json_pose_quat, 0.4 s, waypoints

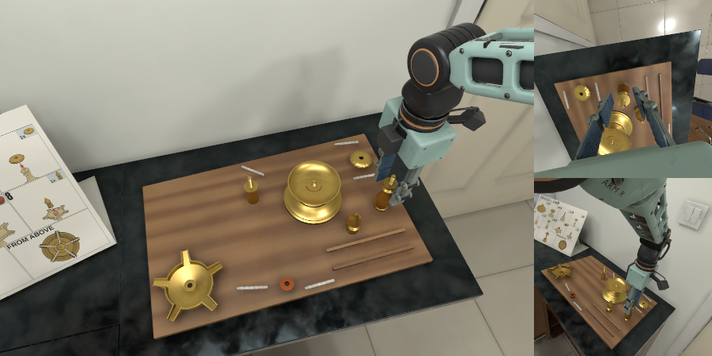R 523 -129 94, 1 0 -100, -98 -19 -1, 45. Base. Camera 206 119 657, 55 -4 -83, -14 -99 -5
{"arm": {"position": [0.523, -0.129, 0.094], "rotation": [0.001, -0.770, 0.638, -0.003], "gripper": 0.045}, "base": [0.000, 0.000, 0.000]}

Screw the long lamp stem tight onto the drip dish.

{"arm": {"position": [0.523, -0.128, 0.094], "rotation": [0.002, -0.771, 0.637, -0.004], "gripper": 0.011}}
